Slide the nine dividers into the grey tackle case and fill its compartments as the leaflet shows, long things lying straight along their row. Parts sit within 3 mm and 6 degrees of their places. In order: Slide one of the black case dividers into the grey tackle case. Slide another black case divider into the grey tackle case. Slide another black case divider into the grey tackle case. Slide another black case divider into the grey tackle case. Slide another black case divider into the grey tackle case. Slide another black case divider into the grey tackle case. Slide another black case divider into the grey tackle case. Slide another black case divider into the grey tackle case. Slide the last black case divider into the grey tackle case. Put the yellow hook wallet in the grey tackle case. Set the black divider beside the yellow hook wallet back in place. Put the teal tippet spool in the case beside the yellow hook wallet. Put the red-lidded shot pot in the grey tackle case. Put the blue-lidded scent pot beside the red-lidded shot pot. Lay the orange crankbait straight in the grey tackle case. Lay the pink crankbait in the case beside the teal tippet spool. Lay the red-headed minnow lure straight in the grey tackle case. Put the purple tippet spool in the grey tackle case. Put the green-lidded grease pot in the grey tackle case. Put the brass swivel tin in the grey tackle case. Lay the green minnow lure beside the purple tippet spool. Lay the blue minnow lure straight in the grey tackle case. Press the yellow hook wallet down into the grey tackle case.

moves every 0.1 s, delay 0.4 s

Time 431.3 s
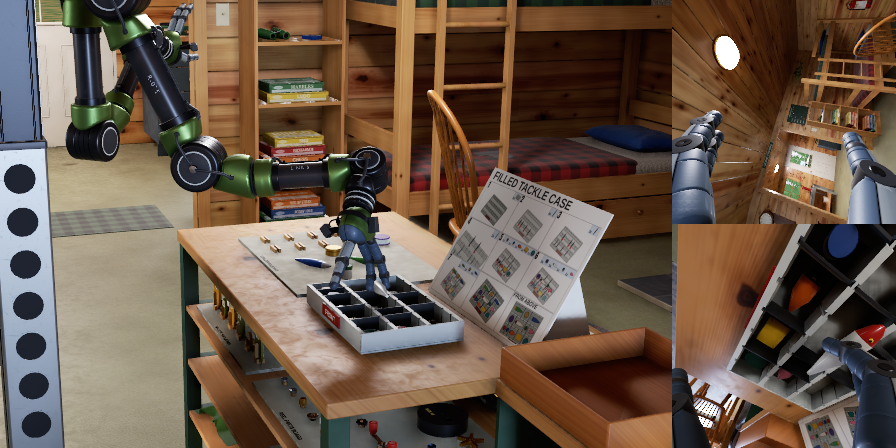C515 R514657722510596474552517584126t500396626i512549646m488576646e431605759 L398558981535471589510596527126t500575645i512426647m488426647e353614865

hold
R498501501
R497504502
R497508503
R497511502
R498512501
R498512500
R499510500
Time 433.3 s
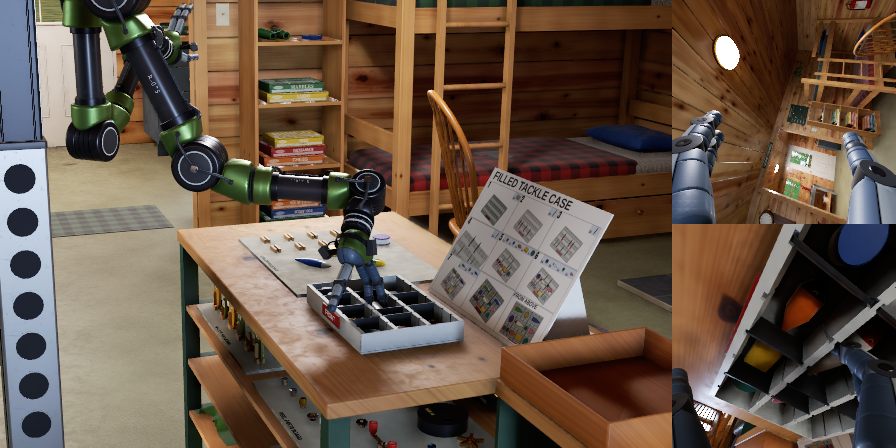C515 R513669723510596474552517584126t500396626i512549646m488576646e431605760 L398558981535471589510596527126t500575645i512426647m488426647e353614865

Rm500505498
Ri500499500m500506497
Ri500499500m500503498
Rm500499500
hold
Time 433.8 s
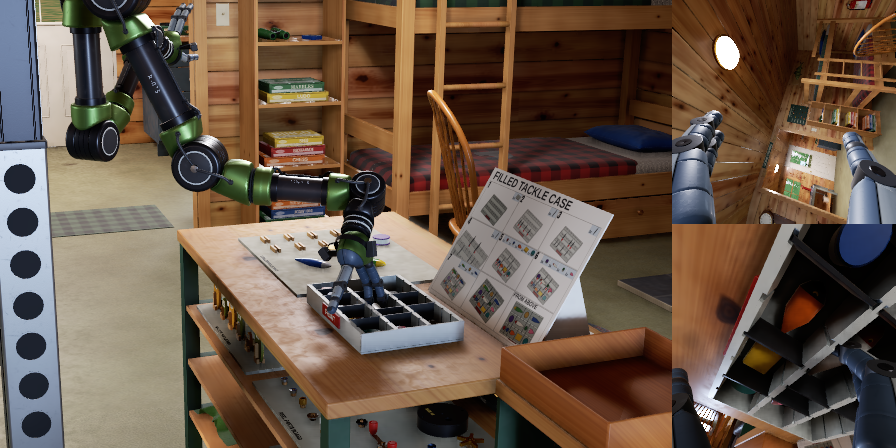C515 R513670723510596474552517584126t500396626i512549646m488577646e432605760 L398558981535471589510596527126t500575645i512426647m488426647e353614865

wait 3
R499496500
R500491500
R499484500
R499478500
R499471500
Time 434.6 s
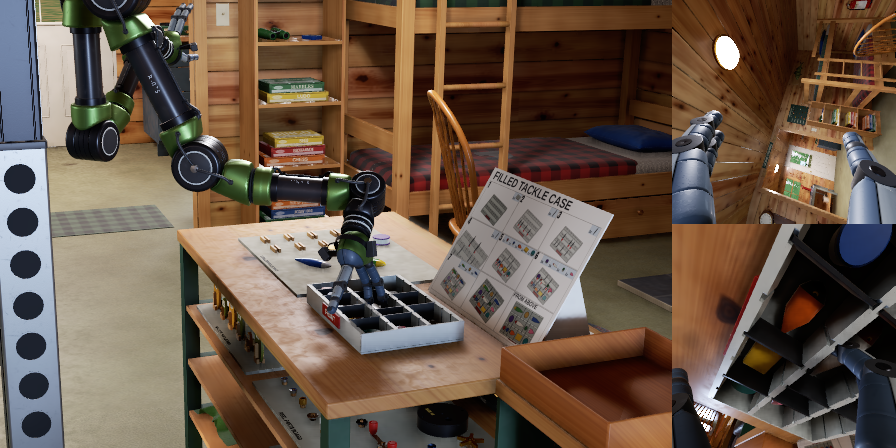C515 R513670723510596474552517584126t500396626i512548647m488580644e432605760 L398558981535471589510596527126t500575645i512426647m488426647e353614865

R499468500
R499474500
hold
hold
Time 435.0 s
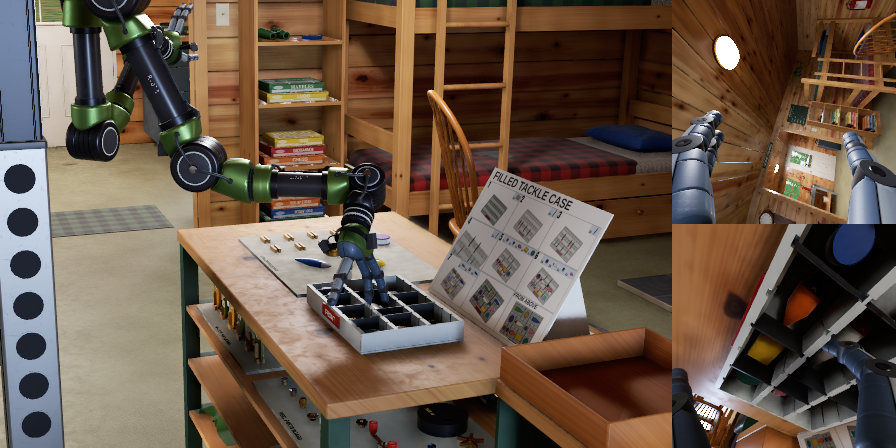C515 R513665723510596474552517584126t500396626i512548647m488580644e431605760 L398558981535471589510596527126t500575645i512426647m488426647e353614865

hold
hold
Rt500510509i500492500m500494503
Rt500519514i500487500m500493502
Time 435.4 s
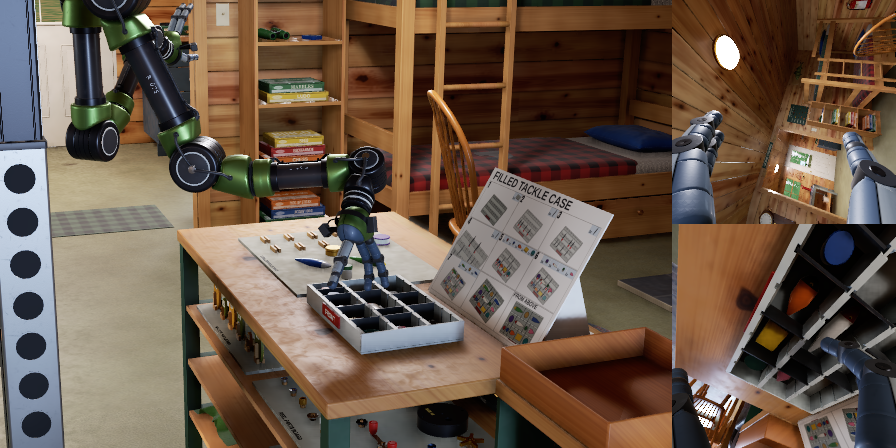C515 R513658723510596474552517584126t500396626i512548647m488580644e430606760 L398558981535471589510596527126t500575645i512426647m488426647e353614865

Rt500516512m500484506
Rt500515509m500484505
Rt500521510m500484504
Rt500520509m500484504
Rt500517506m500484502
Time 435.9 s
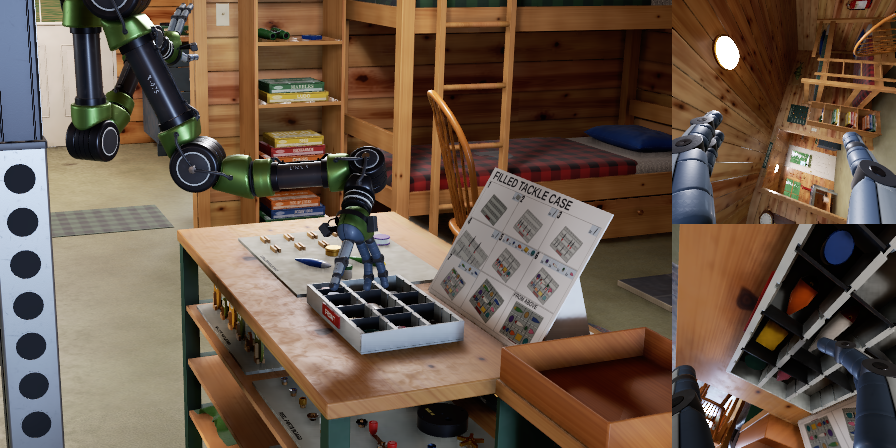C515 R513657723510596474552517584126t500404634i512542647m488576646e431606760 L398558981535471589510596527126t500575645i512426647m488426647e353614865

Rt500512503m500484502
Rt500509501m500484501
Rt500509501m500484500
Rt500508500m500484499
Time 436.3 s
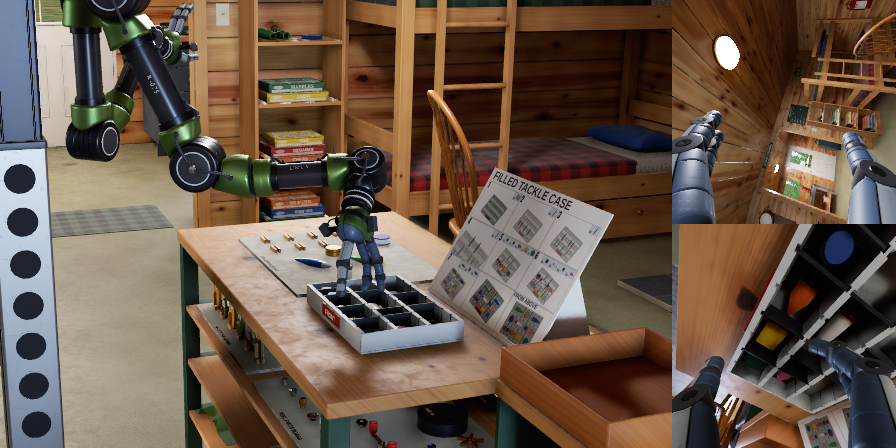C515 R513657723510596474552517584101t500428647i512535647m488557651e431606760 L398558981535471589510596527126t500575645i512426647m488426647e353614865

Rt500508500m500484498
Rt500508499m500484497
Rt500508499m500484497
R500497506500504501500t500508499m500485496
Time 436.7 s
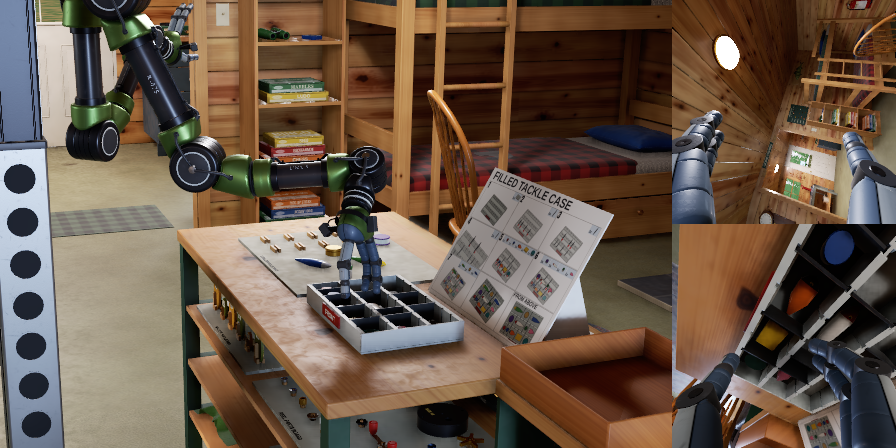C515 R513657723510596474552517584078t500441649i512535647m488538653e431606760 L398558981535471589510596527126t500575645i512426647m488426647e353614865

R501494518501511501500t500508498m500485495
R503492537504516494500t500508498m500485494
R504492556508519480500t500508498m500486494
R503493571514522467500t500505498m500486493
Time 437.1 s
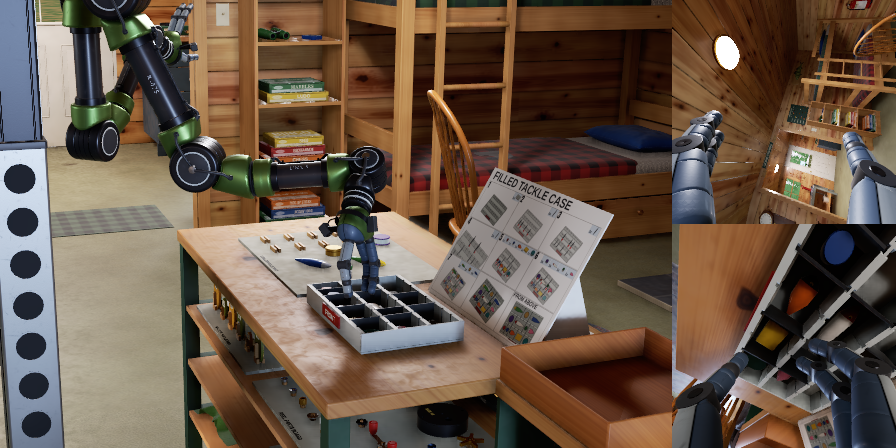C515 R513657723510596474552517584058t500452649i512535647m488518650e431606760 L398558981535471589510596527126t500575645i512426647m488426647e353614865

R502493579521528459500m500487492
R503493584530538461500m500489492
R504494585539547468500m500492493
R507496586545553480500m500494494
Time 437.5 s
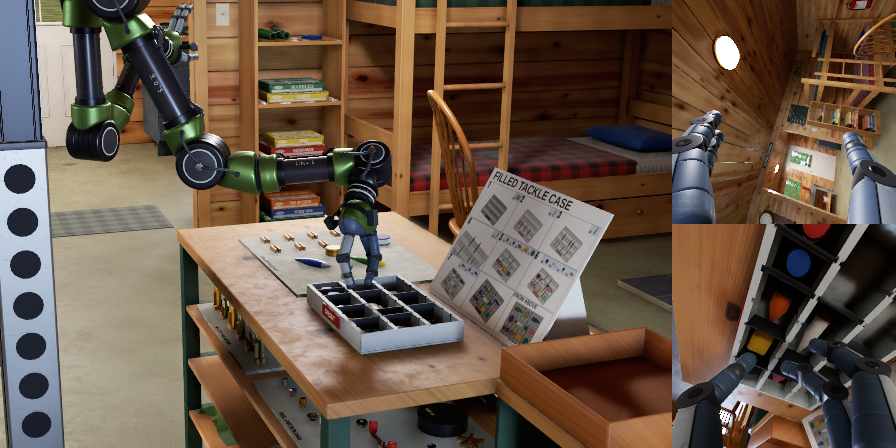C515 R514656733512596476564511576039t500461647i512535647m488501644e432605762 L398558981535471589510596527126t500575645i512426647m488426647e353614865

R508497586547556494500m500496495
R509498587544555509500m500497495
R510499588538551523500m500497495
R510500583528543532500m500498495
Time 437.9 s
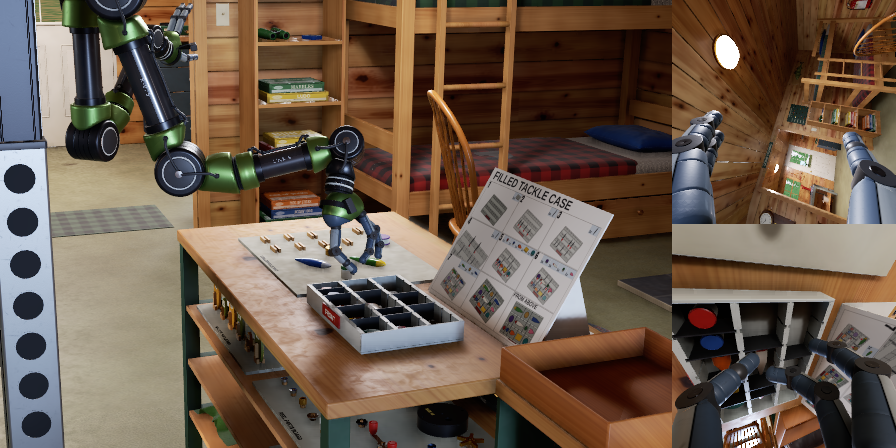C515 R517654759546588489581462544030t500464645i512535647m488487635e420610765 L397558981535471589511596527126t500575645i512426647m488426647e353614865

R510500573517534536500m500498495
R509500564509527538500m500498495
R508500562505526533500m500498495
R507502569505532520500m500498495
